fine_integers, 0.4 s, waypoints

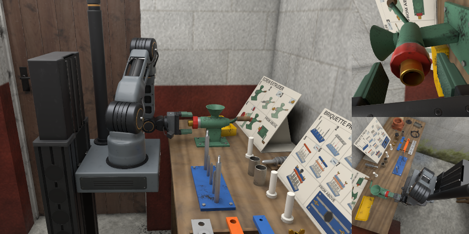R 313 270 904, 100 4 0, 0 0 -100, 71. Base. Camera 213 -995 1366, 3 95 -32, 100 -3 1
31252,27005,90449,-12289,11761,-11781,7139,0,0,0

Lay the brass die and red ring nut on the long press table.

31366,27051,90420,-12336,11799,-11777,2549,-2,0,-3
